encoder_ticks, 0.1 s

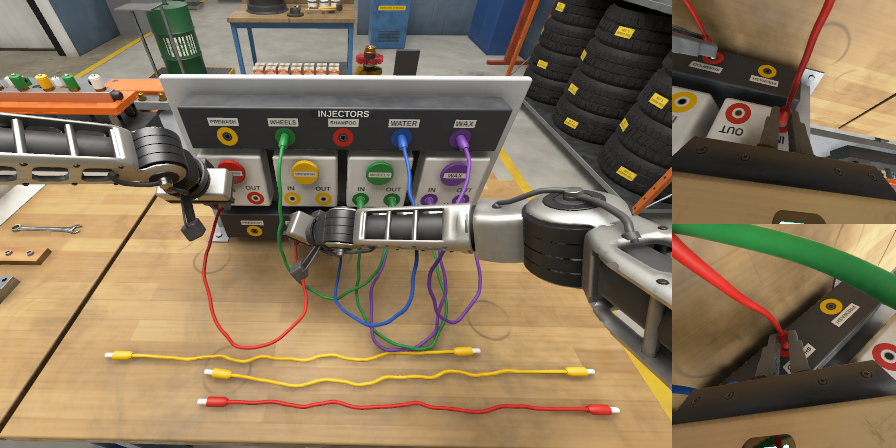R joints 69 8 -105 68 -141 30 -76, 560 84 57, 53 46 -71, 2 83 55, 13. L joints 100 44 -123 97 -118 47 -111, 562 229 158, 52 -1 -85, 1 100 0, 13. Torso joints 481. Base. Head 0 46. Camera 119 0 556, 70 0 -72, 0 -100 0
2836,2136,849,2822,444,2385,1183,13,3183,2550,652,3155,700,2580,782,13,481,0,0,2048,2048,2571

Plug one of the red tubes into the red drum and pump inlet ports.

2836,2130,849,2804,447,2377,1178,0,3179,2546,654,3141,699,2572,778,0,481,0,0,2048,2048,2570
